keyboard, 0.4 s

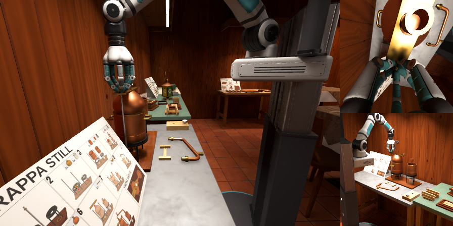R -187 61 597, 0 100 0, 81 0 -59, 11, tips 0 -18 147, 13 -3 145, 6 9 144, -7 10 145, -16 -4 146. Base. Camera 425, 0 26 96, 100 2 0

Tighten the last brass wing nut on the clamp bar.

> a1 f1 s3 e34 z3 thumb 0 5 -5 index -5 2 -5 middle -3 -4 -6 ring 2 -5 -5 little 7 -1 -7
